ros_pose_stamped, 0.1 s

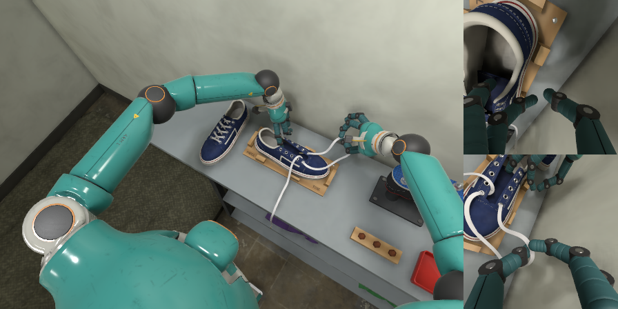R 630 -128 940, 34 60 -72, 71 34 62, 14, tips 0 -17 146, 12 -8 134, -12 37 146. L 609 45 863, 13 -28 -95, 93 37 2, 38, tips 0 12 145, 12 -73 147, -12 -12 146. Base. Camera 144 -131 1693, 31 31 -90, 54 -84 -10
right_pose: {position: {x: 0.6297, y: -0.1278, z: 0.9399}, orientation: {x: 0.436, y: 0.819, z: 0.373, w: 0.012}}
right_gripper: {position: 0.0144}
right_thumb: {thumb_x: 0.0000, thumb_y: -0.0166, thumb_z: 0.1458}
right_index: {index_x: 0.0115, index_y: -0.0077, index_z: 0.1337}
right_middle: {middle_x: -0.0115, middle_y: 0.0374, middle_z: 0.1465}
left_pose: {position: {x: 0.6093, y: 0.0449, z: 0.8635}, orientation: {x: 0.557, y: 0.815, z: -0.080, w: 0.135}}
left_gripper: {position: 0.0376}
left_thumb: {thumb_x: 0.0000, thumb_y: 0.0124, thumb_z: 0.1453}
left_index: {index_x: 0.0115, index_y: -0.0729, index_z: 0.1467}
left_middle: {middle_x: -0.0115, middle_y: -0.0116, middle_z: 0.1463}
base: {forward: 0.0000, left: 0.0000, turn_left: 0.000}

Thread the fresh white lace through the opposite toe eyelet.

right_pose: {position: {x: 0.6289, y: -0.1257, z: 0.9379}, orientation: {x: 0.449, y: 0.820, z: 0.356, w: 0.009}}
right_gripper: {position: 0.0133}
right_thumb: {thumb_x: 0.0000, thumb_y: -0.0157, thumb_z: 0.1456}
right_index: {index_x: 0.0115, index_y: -0.0084, index_z: 0.1332}
right_middle: {middle_x: -0.0115, middle_y: 0.0380, middle_z: 0.1465}
left_pose: {position: {x: 0.6095, y: 0.0449, z: 0.8629}, orientation: {x: 0.557, y: 0.815, z: -0.080, w: 0.135}}
left_gripper: {position: 0.0358}
left_thumb: {thumb_x: 0.0000, thumb_y: 0.0127, thumb_z: 0.1458}
left_index: {index_x: 0.0115, index_y: -0.0698, index_z: 0.1483}
left_middle: {middle_x: -0.0115, middle_y: -0.0118, middle_z: 0.1464}
